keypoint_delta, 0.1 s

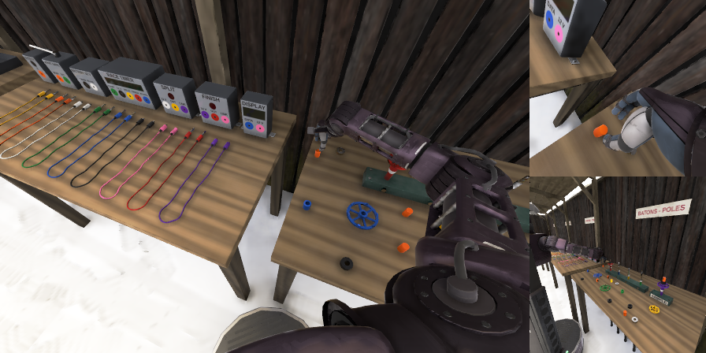R 185 496 529, 0 100 1, 0 -1 100, 35, tips 12 15 104, 20 63 106, 5 63 105, -8 34 55, -18 33 50. Base. Camera 558, 0 79 62, 100 0 0

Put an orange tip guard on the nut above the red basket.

R500507500506499505493500495t500500500i500501500m500500500r500500500l500500500 B500500500
